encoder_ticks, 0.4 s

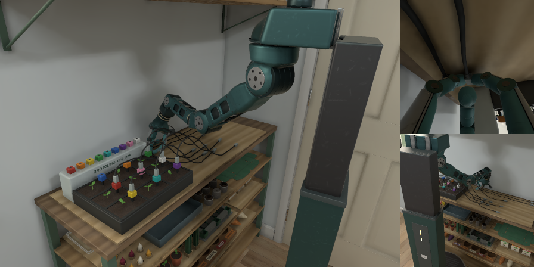R joints 27 44 54 18 -74 -155, 611 -147 878, 4 58 -82, -73 58 37, 15, tips 0 -10 154, 14 8 151, 19 -11 100. Torso joints 675. Base. Camera -101 779 1476, 41 -82 -41, -89 -46 3
2355,2553,2661,2248,1212,286,15,0,-10,154,14,8,151,19,-11,100,675,0,0,2048

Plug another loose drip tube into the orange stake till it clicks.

2354,2553,2657,2248,1212,285,0,0,8,143,-9,-5,135,19,-10,99,675,0,0,2048
